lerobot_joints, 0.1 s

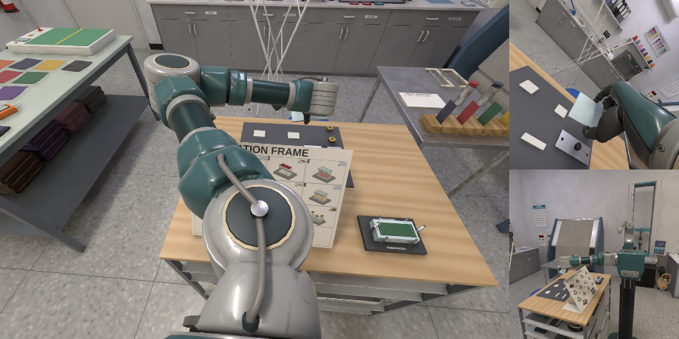R joints 92 55 100 114 152 72 78, -69 -699 210, -13 -32 -94, 8 -95 32, 34, tips 14 14 124, 16 81 125, 6 45 62, -10 42 56, -22 41 51. Torso joints 723. Base. Head -86 50. Camera 56 -83 640, 5 -64 -77, -100 -7 0
{"j1.pos": 91.9, "j2.pos": 55.1, "j3.pos": 100.0, "j4.pos": 114.1, "j5.pos": 151.8, "j6.pos": 71.8, "j7.pos": 78.3, "grip.pos": 35, "thumb_x.pos": 14.4, "thumb_y.pos": 14.0, "thumb_z.pos": 124.4, "index_x.pos": 15.5, "index_y.pos": 80.7, "index_z.pos": 125.4, "middle_x.pos": 6.4, "middle_y.pos": 45.1, "middle_z.pos": 62.4, "ring_x.pos": -10.0, "ring_y.pos": 42.0, "ring_z.pos": 56.3, "little_x.pos": -21.6, "little_y.pos": 41.5, "little_z.pos": 51.3, "t1.pos": 723.1, "forward.pos": 0.0, "left.pos": 0.0, "turn_left.pos": 0.0, "pan.pos": -85.8, "tilt.pos": 50.1}

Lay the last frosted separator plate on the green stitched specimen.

{"j1.pos": 90.9, "j2.pos": 60.0, "j3.pos": 98.0, "j4.pos": 117.6, "j5.pos": 151.5, "j6.pos": 79.1, "j7.pos": 75.9, "grip.pos": 20, "thumb_x.pos": 16.6, "thumb_y.pos": 40.4, "thumb_z.pos": 119.1, "index_x.pos": 17.9, "index_y.pos": 54.2, "index_z.pos": 120.3, "middle_x.pos": 6.5, "middle_y.pos": 45.1, "middle_z.pos": 62.3, "ring_x.pos": -10.0, "ring_y.pos": 43.0, "ring_z.pos": 55.3, "little_x.pos": -20.8, "little_y.pos": 40.6, "little_z.pos": 51.9, "t1.pos": 723.3, "forward.pos": -0.1, "left.pos": 0.0, "turn_left.pos": 0.0, "pan.pos": -85.7, "tilt.pos": 50.1}
